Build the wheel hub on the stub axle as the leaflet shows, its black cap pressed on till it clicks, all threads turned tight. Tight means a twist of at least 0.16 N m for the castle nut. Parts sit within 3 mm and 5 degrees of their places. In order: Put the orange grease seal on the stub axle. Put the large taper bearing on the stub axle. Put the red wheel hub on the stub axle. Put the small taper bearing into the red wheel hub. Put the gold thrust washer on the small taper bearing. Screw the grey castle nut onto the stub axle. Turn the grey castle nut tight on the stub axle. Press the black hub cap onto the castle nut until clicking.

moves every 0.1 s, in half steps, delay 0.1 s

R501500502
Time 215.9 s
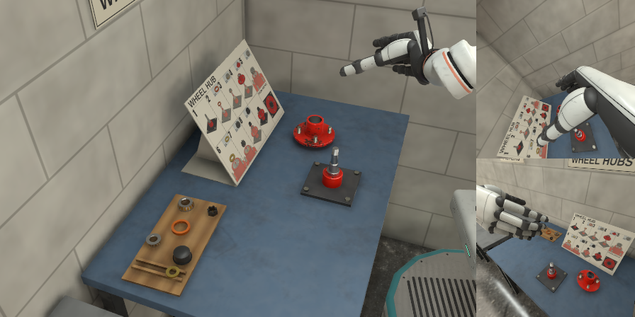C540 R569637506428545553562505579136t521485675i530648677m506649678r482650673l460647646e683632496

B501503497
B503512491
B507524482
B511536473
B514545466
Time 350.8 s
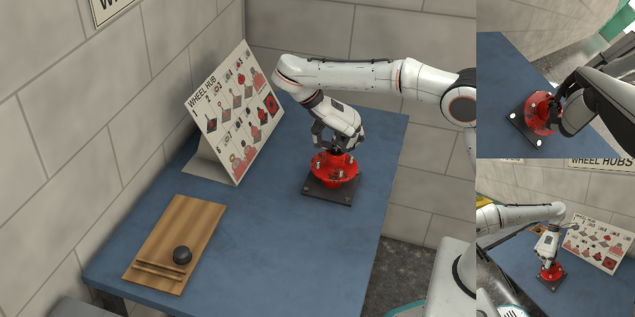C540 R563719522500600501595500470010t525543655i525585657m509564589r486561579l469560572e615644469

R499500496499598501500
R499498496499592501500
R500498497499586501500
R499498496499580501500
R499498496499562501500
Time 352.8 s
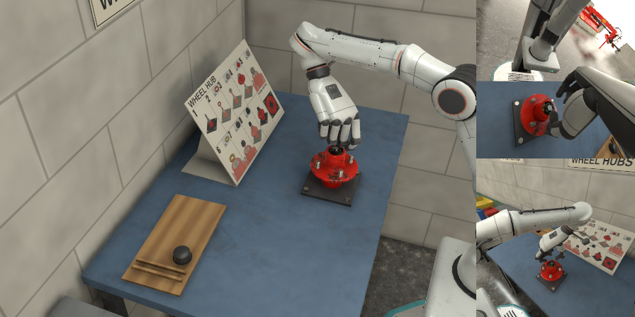C540 R563712522499600500547500412025t522534655i524599657m509561601r486558587l469557579e617645477

R501500499500500500500t501501500l500500502
Rr500500503l501500502
Rm500500501r500501502
Rr500501502
R497500497501496499500t500495503i499504503r500501502l500499502
R487502488504488499500t497495504i498506506
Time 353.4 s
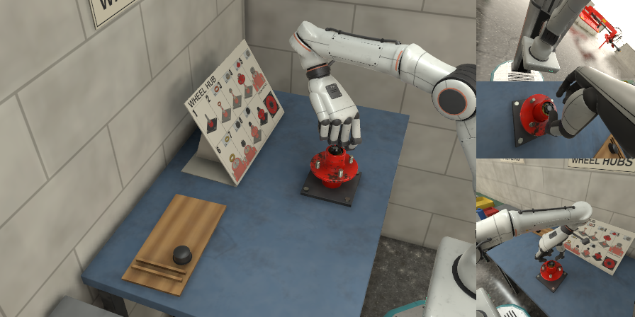C540 R563712522500600500547500412024t523535655i524599657m509562605r486556593l470557583e617646477

R473504479509478498500
R459506469511466498500t497498502
R450508462513458497500t499499502
R444508459514454495500
R444508459514452495500t501499501
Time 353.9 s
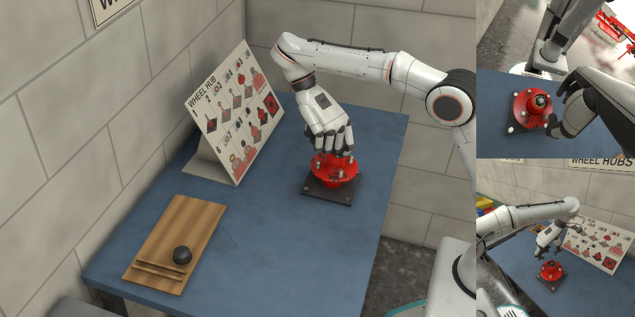C540 R552714515501600510571506430033t520529660i522605663m509562605r486557594l469556585e609647471

R446510460514452495500t502499501
R446508460516454497500
R446508460516454497500
R446510460514452495500
R447510462513452496500
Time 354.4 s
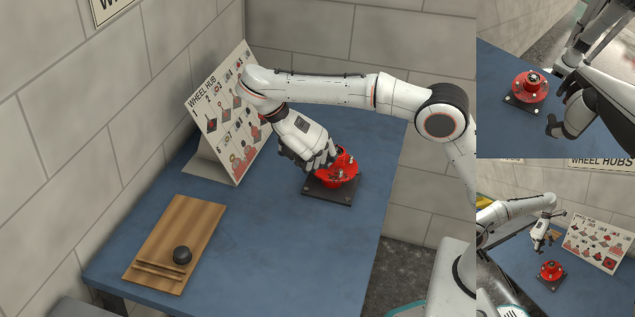C540 R536717505499597524595509469034t522528661i522605663m509562605r486557594l469556585e601650461

R446510460514452498500
R446510460514452498500
R446510460511452498500
R447510462510452499500
R448508463510452499500
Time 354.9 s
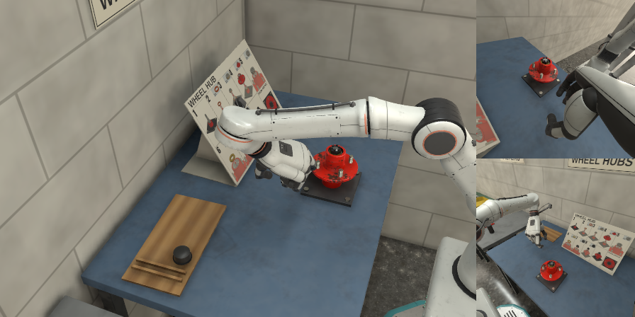C540 R520720494489594533599506515034t522528661i522605663m509562605r486557594l469556585e597651450

R447508464508450500500
R447510464507450502500
R447510464507450502500
R447508464507450502500
R447508464504450502500
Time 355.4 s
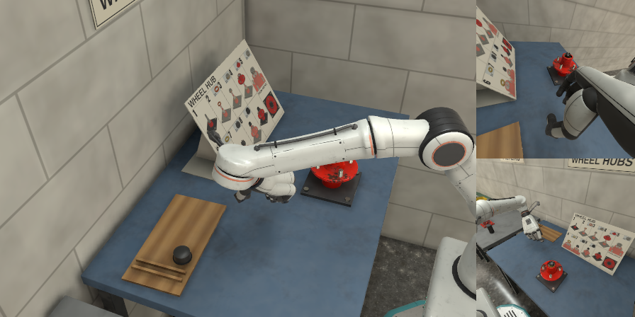C540 R503723484475591532581501559034t522528661i522605663m509562605r486557594l469556585e597650442

R448508466503450503500
R447510467501448501500
R445508468501448501500
R445508468500450503500
R446508470500450503500
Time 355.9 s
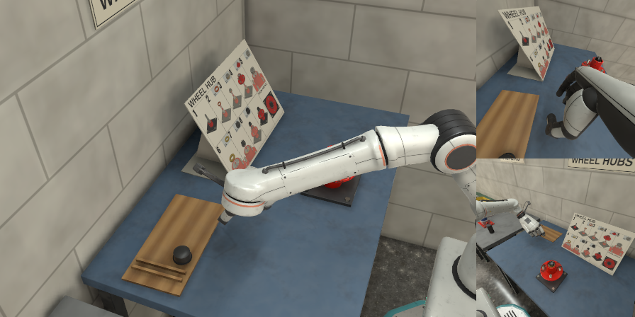C540 R487726473463591520545498589034t522528661i522605663m509562605r486557594l469556585e601648439

R446508470497448503500
R446508470497450503500
R445506471497450503500
R444508470499450501500
R444508473499450501500
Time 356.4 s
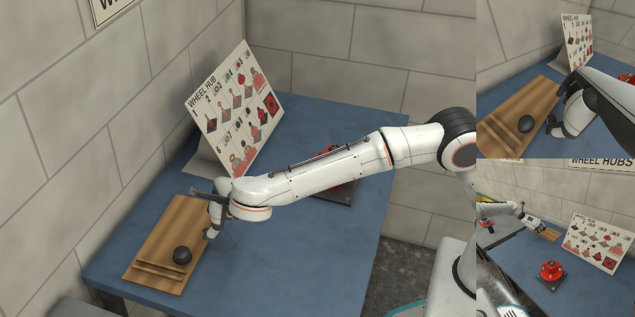C540 R470729463459591500498499600034t522528661i522605663m509562605r486557594l469556585e602647439

R445510474497452503500
R449518476497456503500
R463526482498466504500
R481530493498480504500
R493524501497492503500
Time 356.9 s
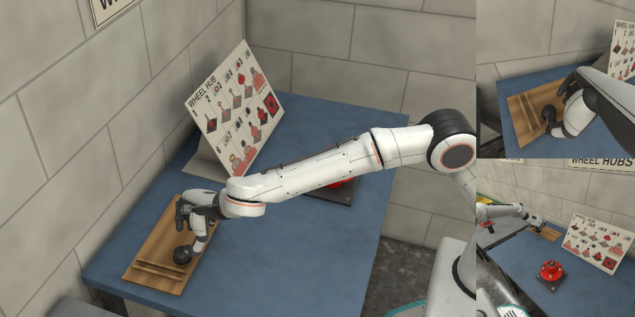C540 R457735454462591484460499592034t522528661i522605663m509562605r486557594l469556585e598650441

hold
R504502504
hold
hold
hold
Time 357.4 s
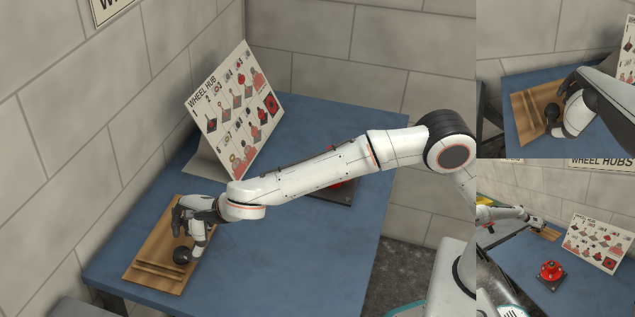C540 R456738454462591483458500591034t522528661i522605663m509562605r486557594l469556585e598650442

hold
R501496504
hold
R503496503
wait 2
R499510496
R498522491
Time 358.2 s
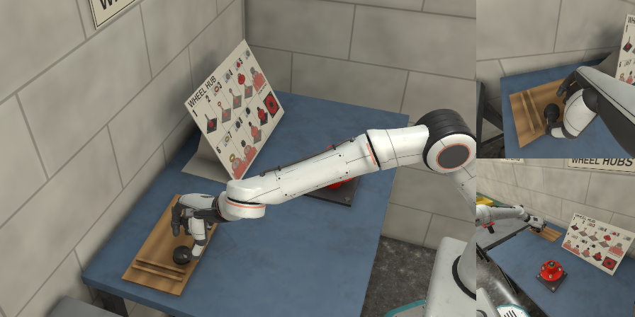C540 R456738455461591483459500591034t522528661i522605663m509562605r486557594l469556585e597651442

R499534493
R500534497
R501528499
R503518500
R504508502
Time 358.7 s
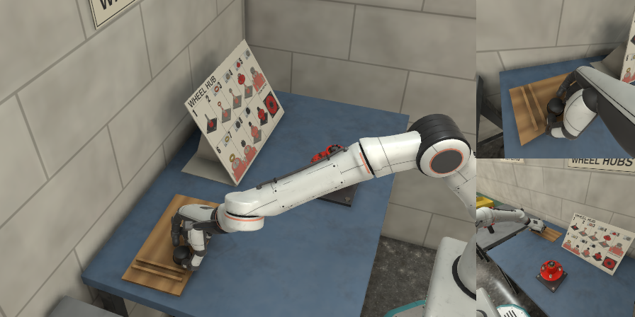C540 R455747453462591483458500591034t522528661i522605663m509562605r486557594l469556585e594653441

hold
hold
hold
Rt501505493i501495494
R501496501500498500500
Rt501504495i501496496
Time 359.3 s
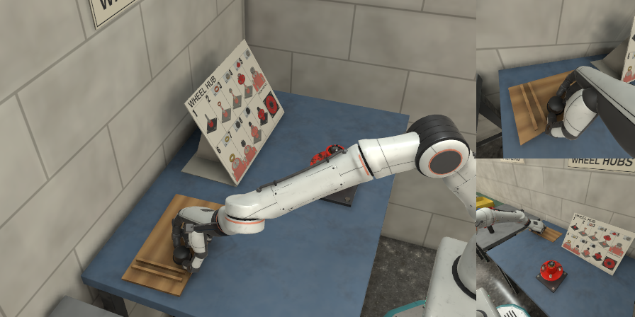C540 R455747453462591482458500591027t523533655i523600657m509562605r486557594l469556585e594653441

Ri501497499
R503498500t501501500i501494500
Rt501502500
Rt500502500i500495500
Rt500504499i500498499
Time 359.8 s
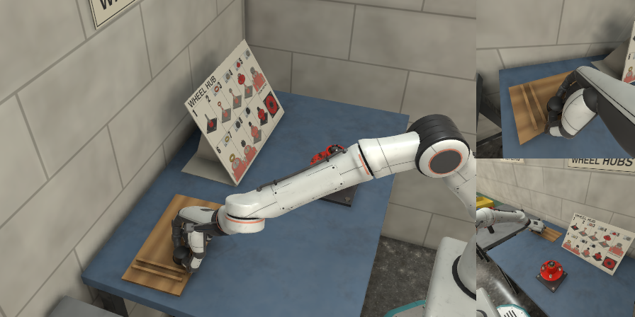C540 R455747453462591482458500591023t524534655i524595657m509562605r486557594l469556585e594653441

Rt500509498i501494497m500500496r500501497l501500497
Rt501513496i502490495m500499495r500500496l501501496
Rr500500496
Rt501512496i502489496m500500495r500500496l501501496
R503494500m500500495r500500496
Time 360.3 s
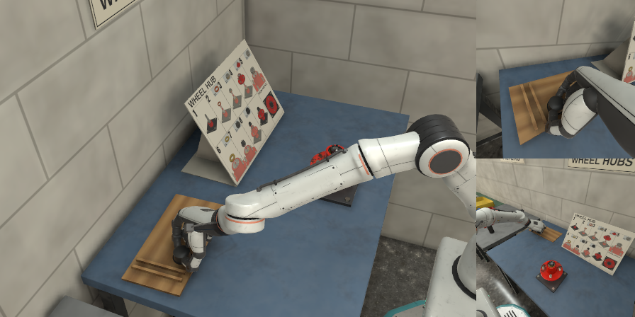C540 R455748453462591482458500591020t524537654i524594656m509561599r486557589l470557580e594653441

R503476500m500500496r500501496l501501497
R503454500m500500496r500501496l500501497
R511428506500504500500t501511497m500500496r499501496l500501497
R525418516500506500500m500500496r499501496l500501497
R548420530500510500500m500501497r499501497l500501497
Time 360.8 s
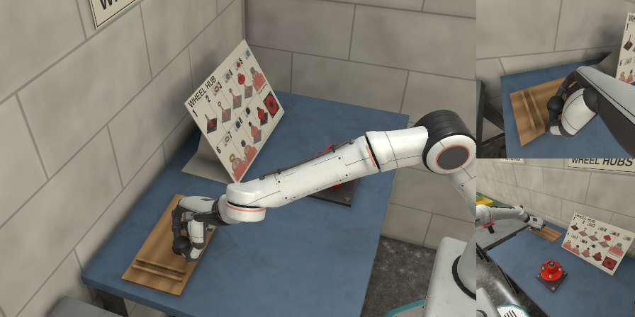C540 R459732455461590484461499592020t524537655i524595656m509561592r486558582l469559574e600649442

R571438544500516500500
R585458553500520500500m500502498r500502498l500501498
R590472559500522500500
R591478561499522499500
R593478559500522497500
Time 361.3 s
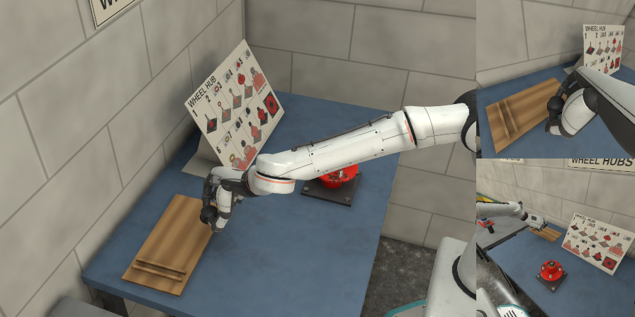C540 R482722470457590491479500598021t524537655i524595656m509563589r486560580l469560572e618638444

R592478558501522499500
R594478561501522499500
R593478559500522497500
R593480559500522497500
R593480559500522497500
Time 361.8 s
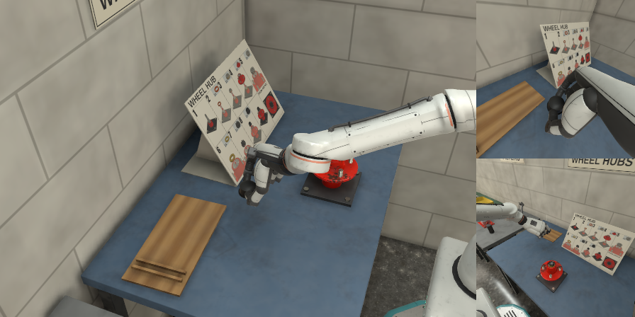C540 R504717485456590498496500600021t524537655i524595656m509563589r486560580l469560572e637633446

R593478559500524497500
R593478559500524497500
R590480559501522499500
R590480559503522497500
R590478559502522496500
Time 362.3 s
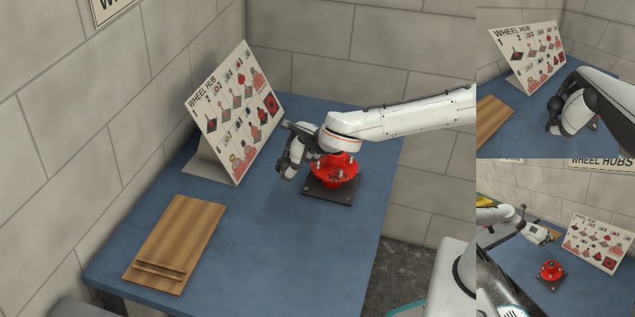C540 R528711501457590507517500599021t524537655i524595656m509563589r486560580l469560572e654631444

R591478561500522497500
R591480561501524499500
R590478559501524499500
R589480558500522497500
R583490554500522497500
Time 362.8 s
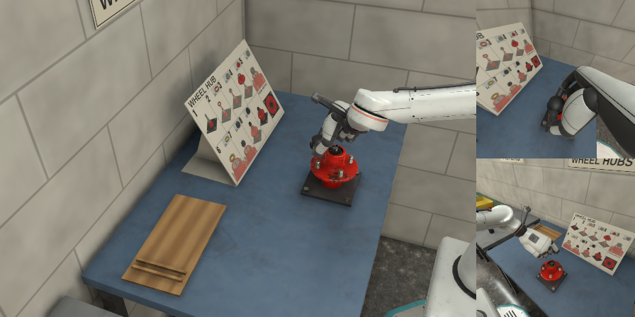C540 R555705519460590516538501593021t524537655i524595656m509563589r486560580l469560572e667633439

R570502545501518499500
R544516528501512499500
R520526514
R505522506502504496500
hold
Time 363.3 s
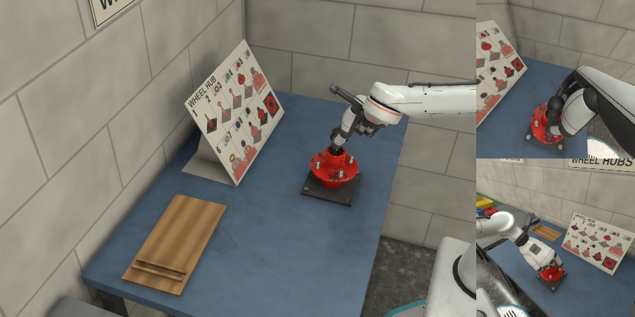C540 R563709524462590519544500590021t524537655i524595656m509563589r486560580l469560572e669633437

hold
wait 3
R500500500
R499500499
hold
R500500500
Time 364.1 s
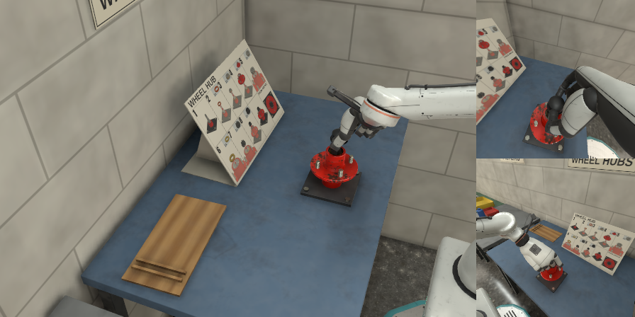C540 R563709524462591520545499589021t524537655i524595656m509563589r486560580l469560572e668633437

hold
hold
R496506496498500494500t501517494i502484493r500501500
R489512491494500490500t502519493i503481492m500501500
R491516492492500485500t502520493
R496518498491500484500
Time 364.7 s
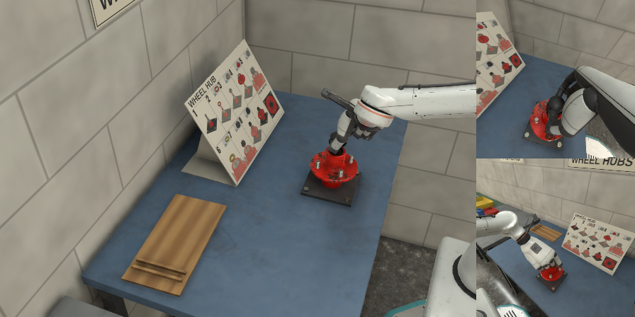C540 R562713523470594516545499589021t524537654i524594656m509564589r486561580l469560572e663632439

R499522501492500488500r499501499
R500522500496500493500
R501518499
R501514499
R500508503501500504500
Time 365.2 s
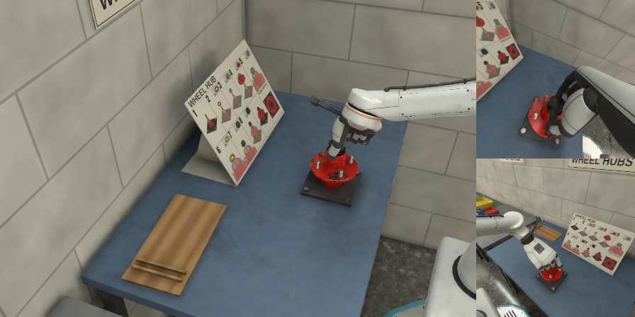C540 R562717523475596513545500589021t525537654i524595656m509564589r485561579l469560572e659632442

R497504503504500507500
R499502501506498510500
R499504501508498515500
R503506500506500516500
R504506499506500513500
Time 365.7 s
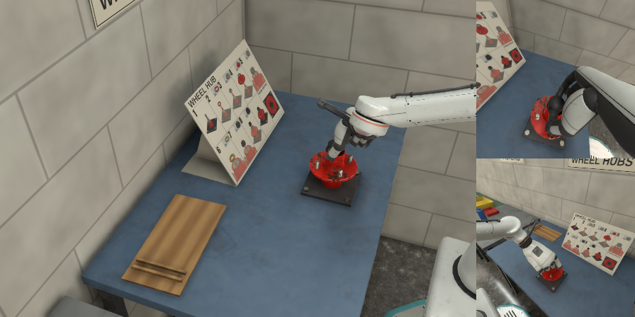C540 R561718523463591518544500590021t524537654i524594656m509564589r485561579l469560572e664632439

R504512499
R506518498
R504524499
R503528500
R503530500
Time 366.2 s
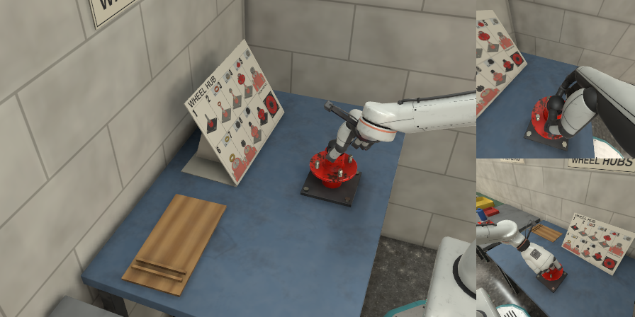C540 R561719523461590520544499590022t526537654i524594655m509564589r485561579l469560572e665632439

R504530499497502500500
hold
hold
R501518499499502499500
R501508499
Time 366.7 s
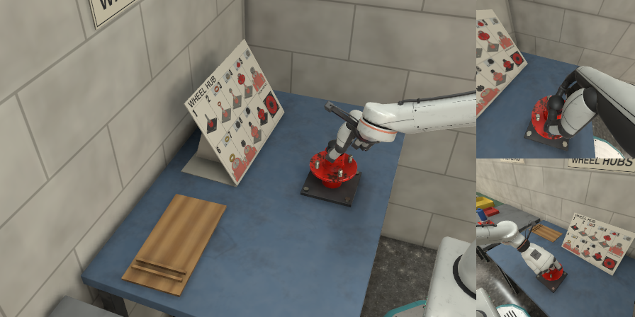C540 R561719523461590520544499590022t527536654i525594655m509564589r485561579l469560572e665633439

R501498499
R501492499
R504492499
hold
hold
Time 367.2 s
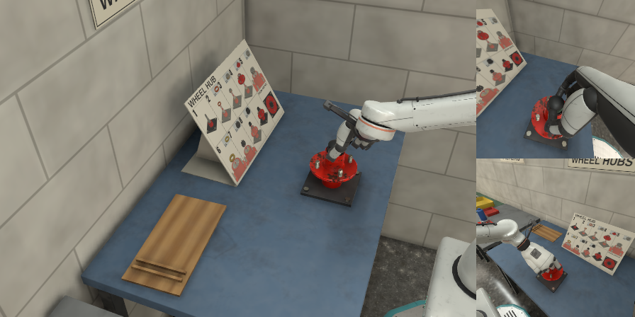C540 R561718523462590520545499589021t525537655i524594656m509564589r485561579l469560572e665633439

hold
Rt501510496i502490496
Rt501500500i500499500
Rt500499500i500501500
R503494500t499499500i499502500
R507482496t499499499i500502499
R513468494t499498500i500502500
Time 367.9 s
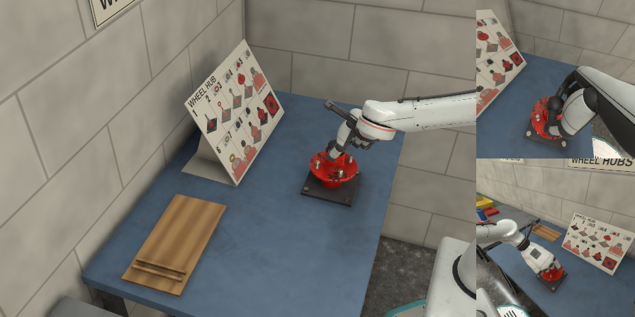C540 R562717523462590520545499589025t525534656i524597657m509564589r485561579l469560572e667633438

R520450490t497494505i499507504m500498506r500498505l501498505
R526438487t498495504i499506504m500499508l500499505
R532426485i499504502m500500508r500497509l501497508
R532426485t500500499m500500508r500499506l500499505
R529430485m500499507r500501505l500500502
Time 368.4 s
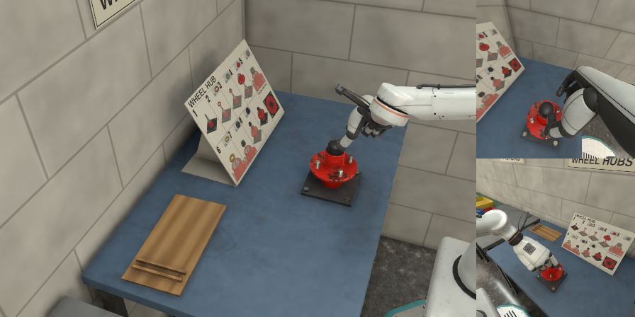C540 R569699519461590520545499589033t523529659i523603660m509563599r486558588l469557580e678636433

R523440487m500499506r500500503l501500502
R517454493t499500500r500500503l501500502
R512470495
R506486498r500499502l500499502
R501496501
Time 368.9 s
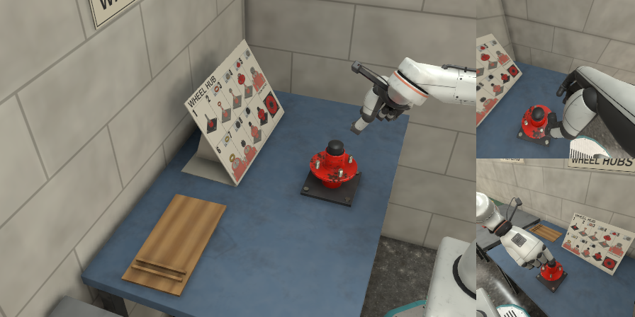C540 R574689516462590520545499589032t522529658i522603660m509562605r486559592l469557582e682638432

Rl501499501
Rl501499501
R500500500
hold
hold
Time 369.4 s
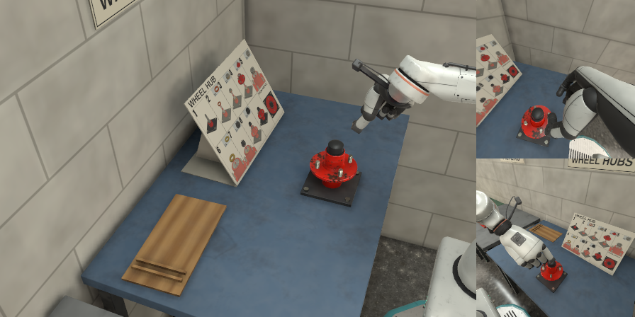C540 R574688517462590520545499589032t522529658i522603660m509562605r486557593l470555584e682638432

hold
hold
hold
hold
hold
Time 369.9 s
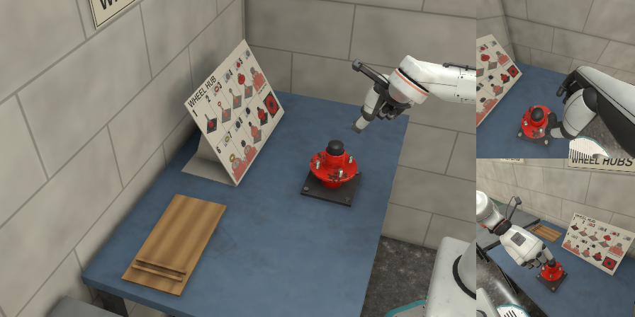C540 R574688517462590520545499589032t522529658i522603660m509562605r486557593l470555584e682638432

done
